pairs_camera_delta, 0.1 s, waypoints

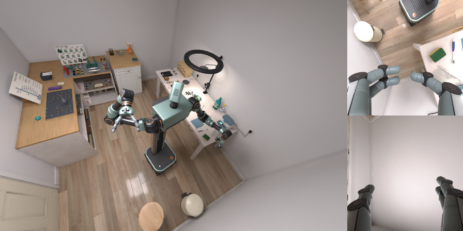R -295 89 796, 6 97 -22, 99 -3 13, 126, tips 0 -75 146, 12 74 147, -12 74 147. L 506 328 1475, -14 59 80, -4 -81 59, 18, tips 0 18 130, 12 -17 131, -12 -17 131. Base. Camera 2374, 14 -59 -80

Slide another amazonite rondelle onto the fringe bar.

R: position x=+2 y=-2 z=+1 rotation rx=-0.1 ry=+0.0 rz=+0.1 | L: position x=+1 y=+1 z=+1 rotation rx=-0.1 ry=-0.1 rz=+0.0 grip=-1 thumb thumb_x=+0 thumb_y=+0 thumb_z=+0 index index_x=+0 index_y=+0 index_z=+0 middle middle_x=+0 middle_y=+0 middle_z=+0 | base forward=+67 left=+12 turn_left=+10.2
